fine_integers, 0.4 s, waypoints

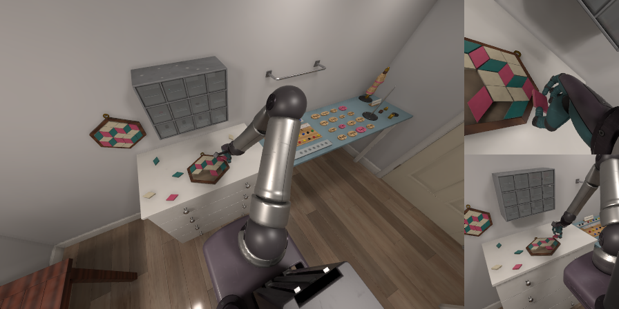R 551 -88 48, 0 0 -100, 100 -1 0, 17, tips 17 24 107, 18 68 108, 6 44 67, -10 42 59, -22 40 53. Base. Camera 12 121 796, 57 -26 -78, -42 -91 0
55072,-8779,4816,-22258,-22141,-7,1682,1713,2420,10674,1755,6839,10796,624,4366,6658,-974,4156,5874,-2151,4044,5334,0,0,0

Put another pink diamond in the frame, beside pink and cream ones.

52904,547,4712,-25455,-18370,-6,195,1717,2676,10569,1805,6477,10679,621,4364,6710,-979,4168,5852,-2098,4046,5396,0,11,-1
